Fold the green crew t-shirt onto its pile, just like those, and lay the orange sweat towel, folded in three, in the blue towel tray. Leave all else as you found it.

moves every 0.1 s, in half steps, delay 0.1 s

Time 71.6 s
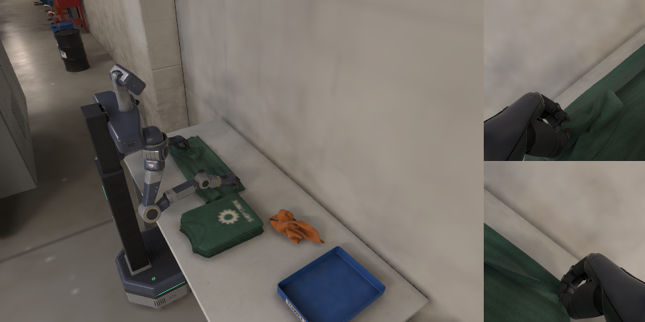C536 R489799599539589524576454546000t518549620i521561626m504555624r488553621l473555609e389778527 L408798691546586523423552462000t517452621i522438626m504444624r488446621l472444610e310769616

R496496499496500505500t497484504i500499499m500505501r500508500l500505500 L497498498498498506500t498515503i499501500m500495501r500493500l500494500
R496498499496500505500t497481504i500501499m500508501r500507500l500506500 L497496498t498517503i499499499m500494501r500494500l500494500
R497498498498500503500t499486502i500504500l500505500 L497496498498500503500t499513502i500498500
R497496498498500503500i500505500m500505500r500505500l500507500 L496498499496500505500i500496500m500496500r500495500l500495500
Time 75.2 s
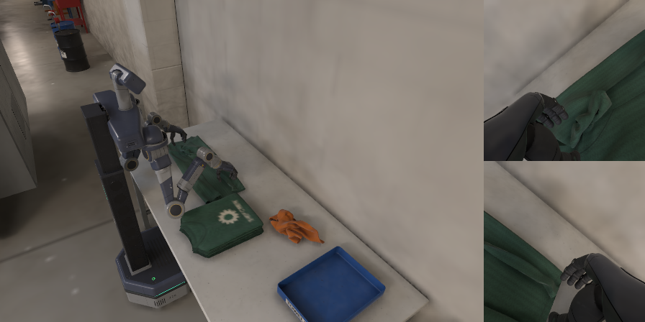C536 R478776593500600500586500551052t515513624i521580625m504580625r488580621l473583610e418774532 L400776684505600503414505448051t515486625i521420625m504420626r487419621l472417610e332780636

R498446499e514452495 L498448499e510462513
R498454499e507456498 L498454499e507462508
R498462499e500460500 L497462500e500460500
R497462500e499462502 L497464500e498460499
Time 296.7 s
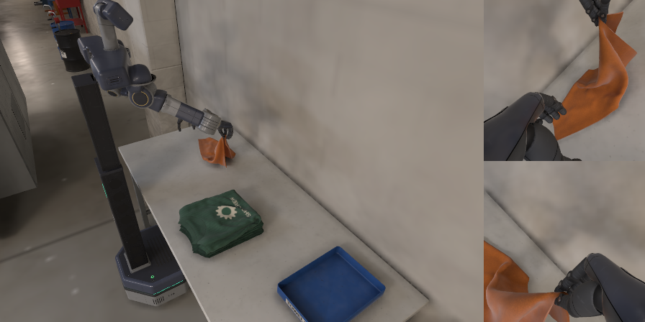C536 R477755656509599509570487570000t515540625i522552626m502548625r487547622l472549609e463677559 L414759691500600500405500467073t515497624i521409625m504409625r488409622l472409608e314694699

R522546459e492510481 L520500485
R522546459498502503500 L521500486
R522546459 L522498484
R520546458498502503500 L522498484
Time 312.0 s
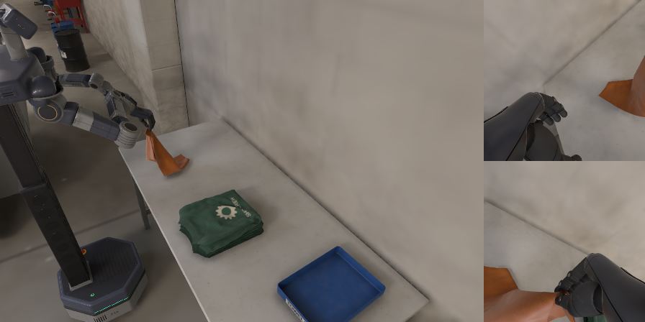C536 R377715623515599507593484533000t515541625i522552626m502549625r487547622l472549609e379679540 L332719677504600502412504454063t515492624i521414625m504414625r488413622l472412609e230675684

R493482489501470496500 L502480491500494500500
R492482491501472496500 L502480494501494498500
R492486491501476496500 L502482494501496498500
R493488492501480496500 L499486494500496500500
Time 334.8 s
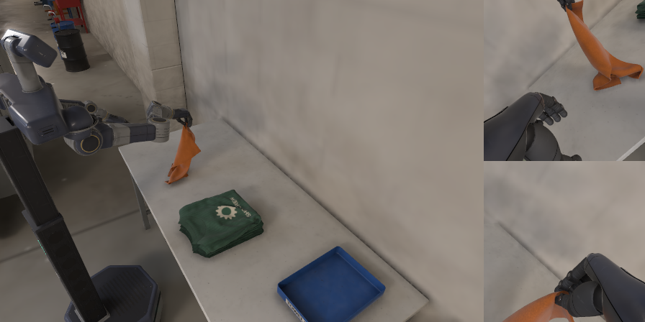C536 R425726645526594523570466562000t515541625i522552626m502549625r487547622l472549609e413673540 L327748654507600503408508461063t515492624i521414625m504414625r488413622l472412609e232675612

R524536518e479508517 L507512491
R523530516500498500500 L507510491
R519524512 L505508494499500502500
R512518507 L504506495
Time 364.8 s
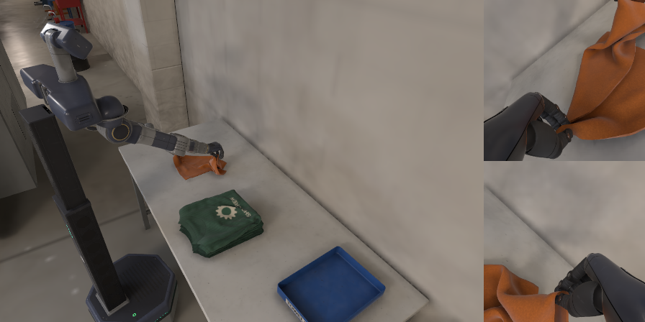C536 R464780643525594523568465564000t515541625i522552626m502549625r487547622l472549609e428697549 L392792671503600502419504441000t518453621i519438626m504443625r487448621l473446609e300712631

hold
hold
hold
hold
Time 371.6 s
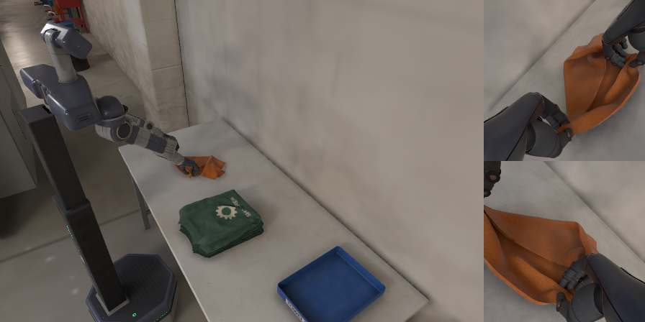C536 R420803633501600500576499566007t517545618i521564623m504569623r487572622l472574609e413704554 L390792673504600500403504474000t519453621i519438626m504444625r487448621l473446609e302697646

Rt500503500i500493499m500494500r500493500l500493500 L500498497502500501500
R503498500t499501501i500494499r500493500l501494500
Rt499499502i500495500r500494500l501494500
Rm500498500
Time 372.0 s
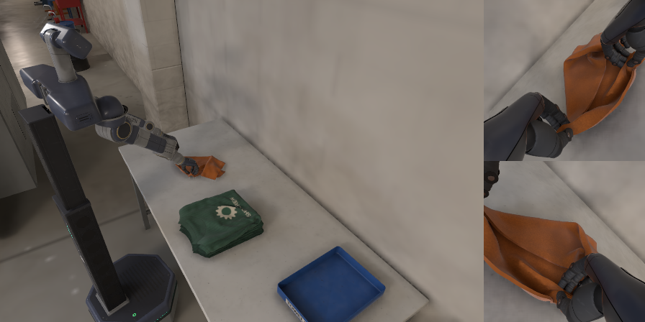C536 R421803634501600500575499566005t517543620i521562624m504564623r487563622l473565609e412704554 L390792673504600501403504474000t519453621i519438626m504444625r487448621l473446609e302697647

R501500498r500497500l500497500
R504500498t500504499i500494498m500497500r500497500l500497500
R504500498501500498500t500508497i499492498m500495500
Rt501512495i499490497m500495499
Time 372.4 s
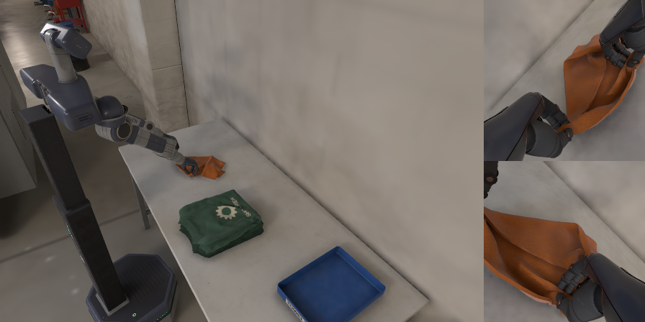C536 R421803634501600501575499566004t517542621i521560624m504562624r487560622l473561609e412704554 L390792673504600501403504474000t519453621i519438626m504444625r487448621l473446609e302697647

R501500498t502520491i499486495m500493498r500498500l500499500
Rt502521490i500485494m500493497l500498500
R504500498501500498500t502522489i500484494m500492497r500498500
Ri499483493l500498500
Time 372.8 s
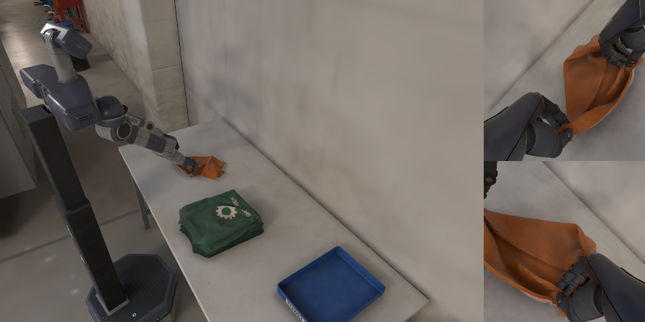C536 R422803635502600501575498566002t517543621i522560625m504561624r487558622l473560609e412704555 L390792673504600501403504474000t519453621i519438626m504444625r487448621l473446609e302697647

R501500498501500498500t502522488m501492497r500498500
R501500498t502523488i499482493m501491497l500499500
R502500497501500498500l500499500
hold
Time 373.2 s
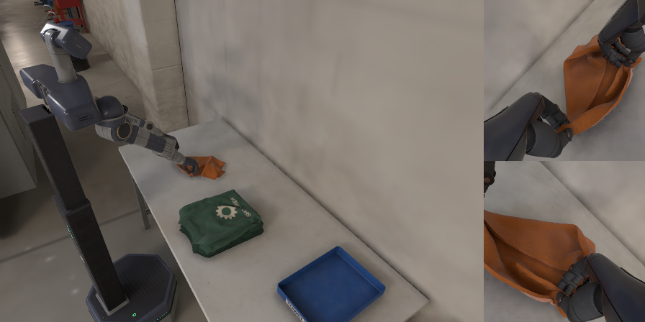C536 R422803635503600502576497565002t517543621i522560625m504560625r487556622l473558609e412704555 L390792673504600501403504474000t519453621i519438626m504444625r487448621l473446609e302697647

Rt502524488i498481493r500499499l500499500
Rm500491497l500499500
Rr500498500l500499500
Rt502525487i498480492m500490496l500498500
hold
R498498496r501498500
R498494496m501490496e509494502
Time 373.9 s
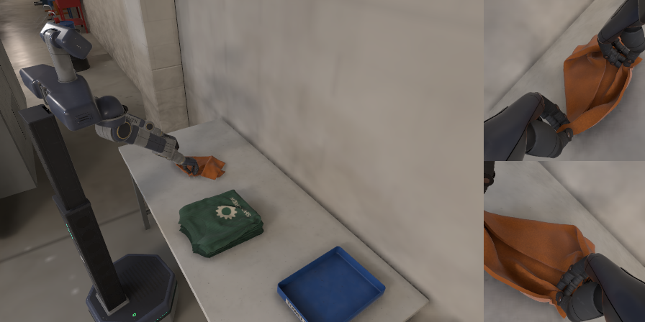C536 R422802635503600502575496565001t517543622i521560626m504559625r487554622l472555609e412704555 L390792673504600501403504474000t519453621i519438626m504444625r487448621l473446609e302697647

R501488496e514492501
R501482496t502526487i498479492
R499480494500498500500l500499500
R501480493m500490495
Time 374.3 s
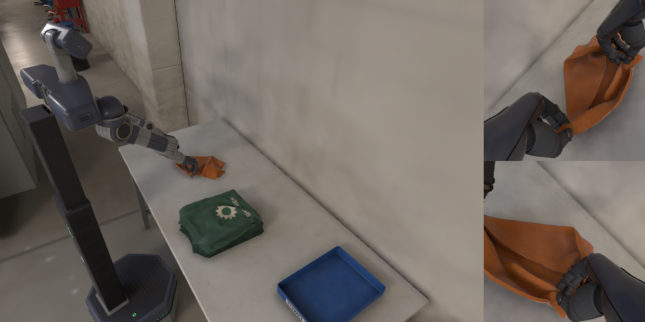C536 R422799635503600502575496566001t516544622i519560626m504559625r488553622l472555609e416703554 L390792673504600501403504474000t519453621i519438626m504444625r487448621l473446609e302697647

R500480490500498500500t503527486i501478491m500489496r500499500
R501480488500498500500l500499500
R500480487r500498499
R501480486500498500500t502528485i498477491m501489495l500499500
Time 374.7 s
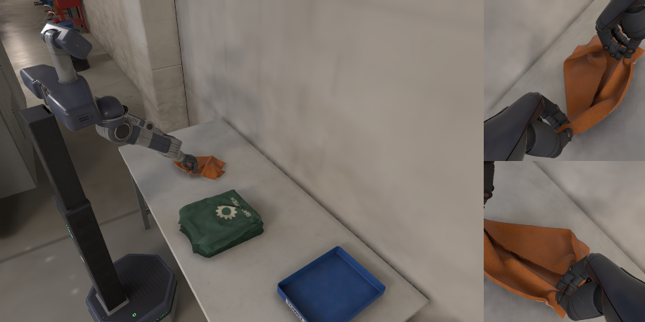C536 R422795633503600502574496567000t518544622i523560626m504558626r488552622l472554609e420702550 L390792673504600501403504474000t519453621i519438626m504444625r487448621l473446609e302697647

R501482486l500499500
R501486486500498500500r500499500l500499500
R500488487t502510495i495494497m500495498r500498500l500498500
R500492490
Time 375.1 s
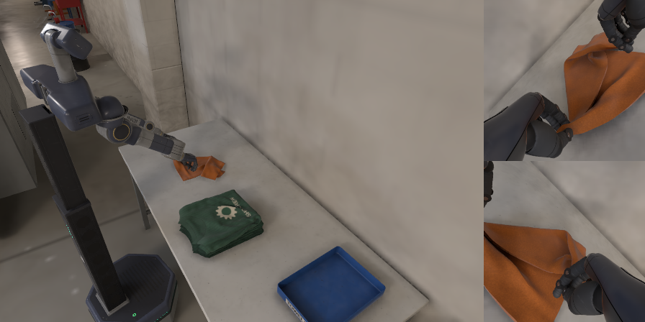C536 R422792630503600502573496568000t515561615i523546622m504551623r488550621l472552609e424702547 L390792673504600501403504474000t519453621i519438626m504444625r487448621l473446609e302697647

R501496493i496494497
Ri497491496m501495498r500501500l500501500
R498498496t505509494i498490495
Rt505506496i499490496m501495498
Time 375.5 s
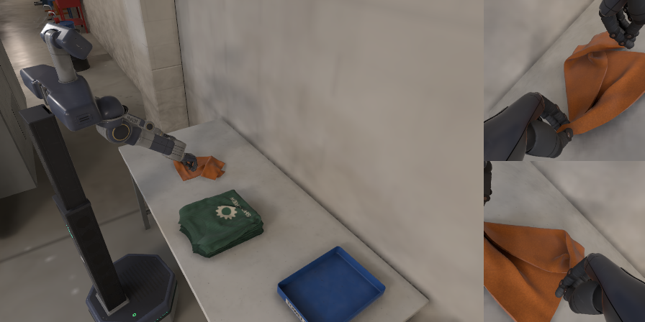C536 R422792630503600502573497568000t512562615i519547622m503551624r488551621l472552609e425702546 L390792673504600501403504474000t519453621i519438626m504444625r487448621l473446609e302697647

Rt504499502i502496498m501497499
Rt502491506i502500499m501499500
Rt501484509i501505500m501502501
Rt500483508i501505500m500502501l500501500
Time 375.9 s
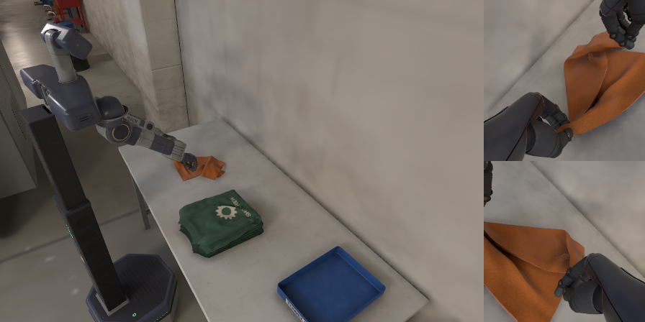C536 R422792630503600502573497568000t514561617i522549622m503552624r488551621l472553609e425702546 L390792673504600501403504474000t519453621i519438626m504444625r487448621l473446609e302697647

R496500499500502500500t499479509i502507501m500504501r500503500l500503500
R492500501500504500500t498472509i501513502m500509501r500508500l502506500
R489502501499504502500t499473508i502515503m500511502l500509500
R490502500499506502500t498474507m500509501r500509500l500508500
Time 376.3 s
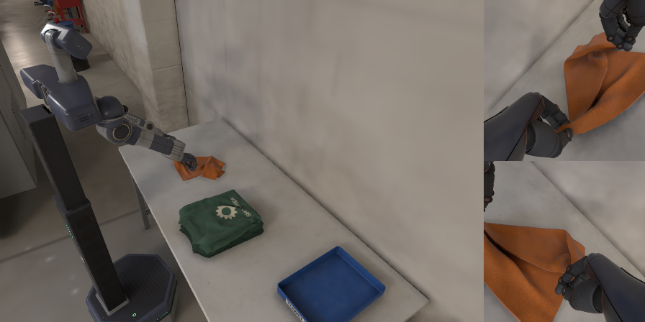C536 R421792631502600501575497566000t514561617i523552621m503554624r488557621l473559609e423702547 L390792673504600501403504474000t519453621i519438626m504444625r487448621l473446609e302697647

R490504500499506502500t497462508i503519503m500511501r500512500l499511500
R492506501499506502500t497469508i502513503m499509502r500506500l500506500
R494506501499506502500t499477502i500512501m500513501r500511500l501510500
R496506499502506501500t501493500i498503501m500505501r500503500l500504500
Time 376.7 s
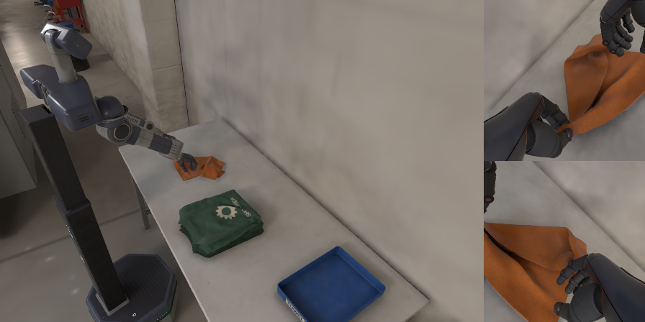C536 R419794631501600500578499562032t512523625i525571625m503569626r488570621l473571610e421702550 L390792673504600501403504474000t519453621i519438626m504444625r487448621l473446609e302697647

R497506498502506501500t501489499i498509500m501511499r500510500l500511500
R500508497500506500500t501498499i498502500m501503499r500503500l500503500
R502508497500506500500t501491500i499509500m501510500r500510500l500510500
R501510496500506500500t501496500i499504500m500504500r500504500l500504500
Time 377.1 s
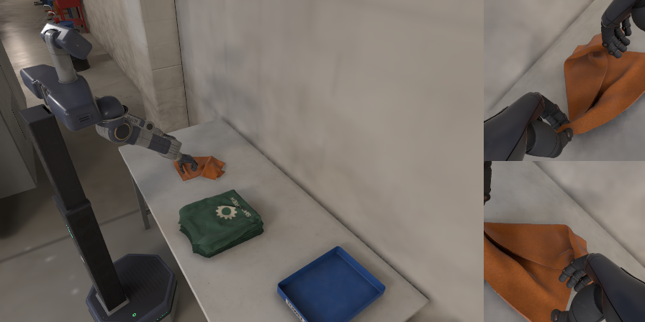C536 R419796631501600501581499559047t513516625i523578625m504578626r488578621l472580610e418703551 L390792673504600501403504474000t519453621i519438626m504444625r487448621l473446609e302697647

R501510496500506500500t501491500i499508500m500509500r500509500l500508500
R501512496500506500500t501495500i499504500m500505500r500505500
R502510497500506500500t501494500i499506500m500506500r500507500l500506499
R502510497t501497500
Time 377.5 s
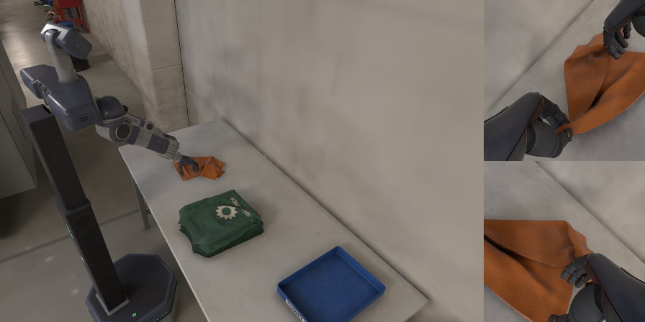C536 R419799631501600500584499555061t514509625i522585625m504585626r488586622l472587609e415704552 L390792673504600501403504474000t519453621i519438626m504444625r487448621l473446609e302697647

R500510497500502500500
R500510497
R500510497
R501508496
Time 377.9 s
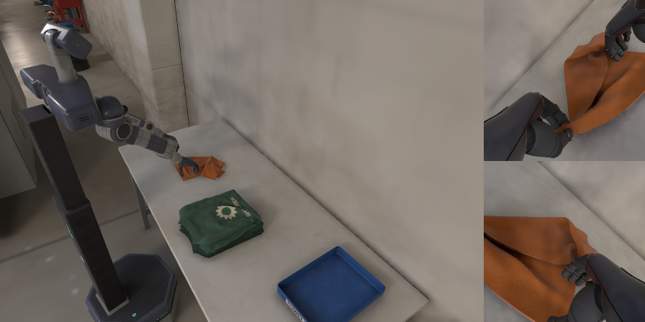C536 R420801631501600500584499554063t514508625i521586625m504586626r488587622l472588609e413705553 L390792673504600501403504474000t519453621i519438626m504444625r487448621l473446609e302697647

R500508497500500503500
R500508497
R500506497500500500500
hold
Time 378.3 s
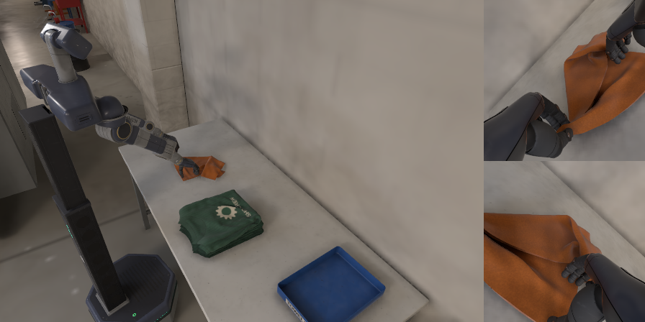C536 R420803631500600500584500554064t514508625i521587625m504586625r488587622l472588609e412705554 L390792673504600501403504474000t519453621i519438626m504444625r487448621l473446609e302697647

Rm500501500
Rt501500500
Ri499500501
Rm501501500
R498502496t501503500i500497500m500499500r500493500l500494500
R495502493t501514499i500491500m500496500
R493502492t502526496i500485498m500492499
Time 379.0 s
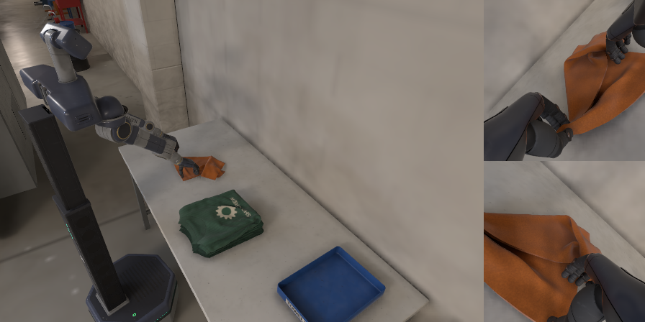C536 R419803631500600500584500554062t515509625i521585626m504586625r488584622l472585609e412705554 L390792673504600501403504474000t519453621i519438626m504444625r487448621l473446609e302697647

R495502491t503535492i500480497m500488498r500496500l500497500
R493502489t502529491i500480496m500487498r500492500l500493500
R492500491t501513496i500487498m500489499r500489500l500489500
R493500492t499497502i500495500m500493500r500489500l500489500
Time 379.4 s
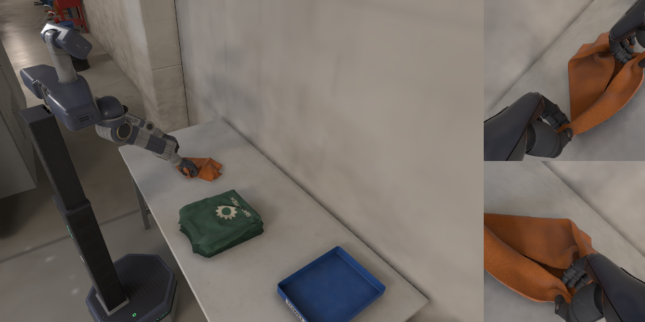C536 R418803630500600500584500554010t518543617i521565623m504571623r488576622l472578609e412705553 L390792673504600501403504474000t519453621i519438626m504444625r487448621l473446609e302697647

R495498493t498492504i500498501m500496501r500491500l500491500
R495498493t499492504m500499502r500496500l500496500
R495500493t499490503i500503501m500502501r500501500l500501500
R495500493t499490503i500505501m500502501r500504500l501503500
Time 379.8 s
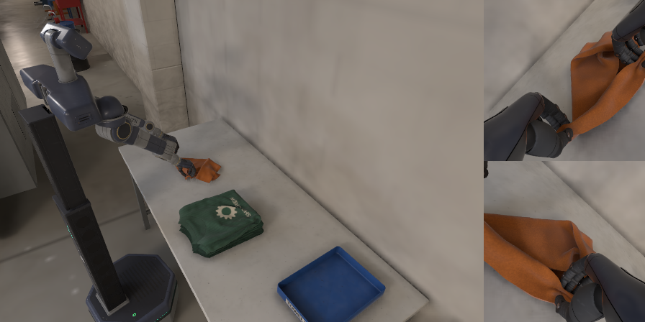C536 R417803629500600500584500554015t516535622i521564624m504567624r488566622l472568609e412706553 L390792673504600501403504474000t519453621i519438626m504444625r487448621l473446609e302697647

R493500492t499490502i500505501m500502501l501504500
Rt499492502i500504501
Rt499494501i500503501m500501501
Rt500496501i500503501
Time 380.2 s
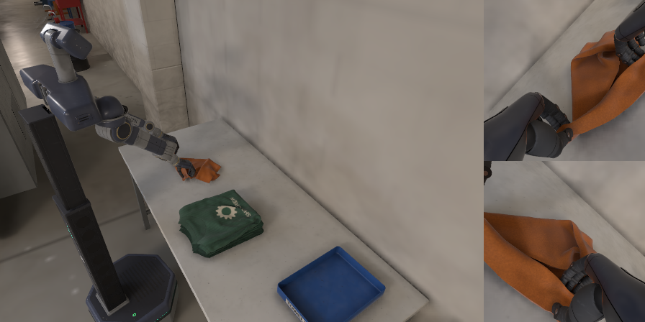C536 R416803629500600500584500554029t515525624i521568625m504569625r488569622l473572609e412706552 L390792673504600501403504474000t519453621i519438626m504444625r487448621l473446609e302697647

hold
R500502497
hold
R498502496t500505499i500498500m500499500r500494500l500494500
R497502495t501512498i500494499m500497499
R495502493t502522494i500489497m500494498
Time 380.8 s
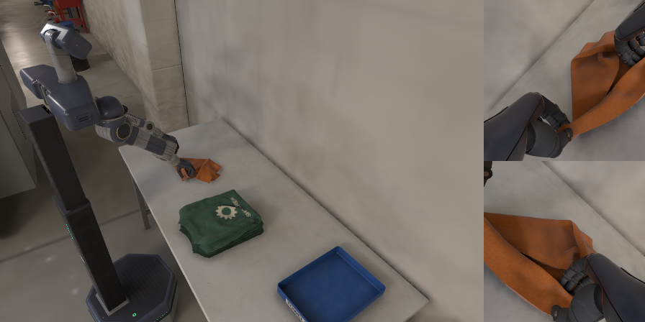C536 R416803629500600500584500554022t515530624i521566625m504568625r488564622l473567609e412706552 L390792673504600501403504474000t519453621i519438626m504444625r487448621l473446609e302697647

R495502493t503530489i500484495m500491497r500498500l500497500
R495502493t503527488i499485495m500491497r500498500l500497500
R495500493i499487496m500492498r500497500l500497500
R493498492t502519491r500497500
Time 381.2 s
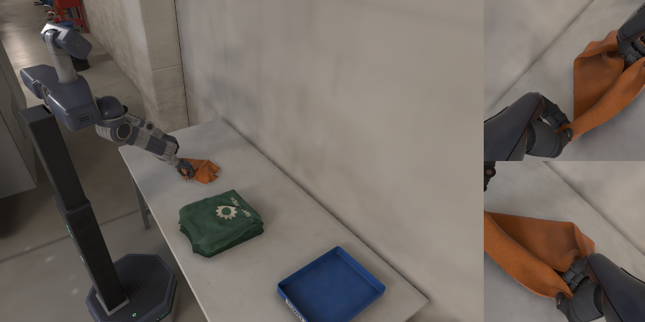C536 R415803628500600500584500554005t517543620i520561624m504563624r488562622l473564609e412706552 L390792673504600501403504474000t519453621i519438626m504444625r487448621l473446609e302697647

R495500493499500502500t502520490i500485495m501492498r500497500l500498500
R495500493t502521490m501492498r500497500l500497500e502496504
R495500493i500484495m501491498e502496504
R495500493t502522489m500491497r500498500l500498500
